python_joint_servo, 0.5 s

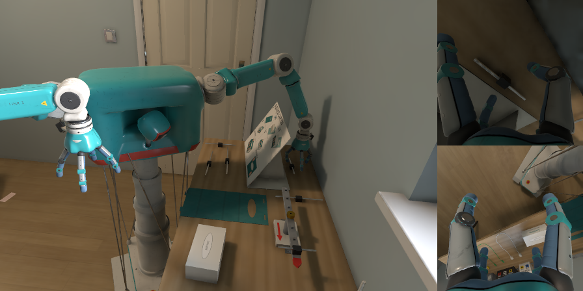R joints 90 66 -61 127 109 -95 4, 337 -199 332, -1 0 -100, 20 98 0, 126, tips 0 -73 123, 72 0 123, 0 72 123, -72 0 123. L joints 60 111 -132 88 -40 28 13, 116 715 47, 0 0 -100, 44 90 0, 76, tips 0 45 123, 96 0 109, 0 -45 123, -96 0 109. Torso joints 461. Base. Camera 1049 -148 780, -79 37 -49, 39 92 5
right.servo_j([1.565, 1.143, -1.070, 2.210, 1.910, -1.664, 0.069])
right.gripper.move(0.126)
right.move_thumb(0.000, -0.073, 0.123)
right.move_index(0.072, 0.000, 0.123)
right.move_middle(0.000, 0.072, 0.123)
right.move_ring(-0.072, 0.000, 0.123)
left.servo_j([1.056, 1.944, -2.303, 1.534, -0.693, 0.493, 0.232])
left.gripper.move(0.076)
left.move_thumb(0.000, 0.045, 0.123)
left.move_index(0.096, 0.000, 0.109)
left.move_middle(0.000, -0.045, 0.123)
left.move_ring(-0.096, 0.000, 0.109)
torso.move(0.461)
base.move(0.000, 0.000, 0.000)

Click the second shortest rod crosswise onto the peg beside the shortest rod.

left.servo_j([1.004, 1.868, -2.323, 1.493, -0.545, 0.442, 0.128])
left.gripper.move(0.077)
left.move_ring(-0.096, 0.000, 0.108)
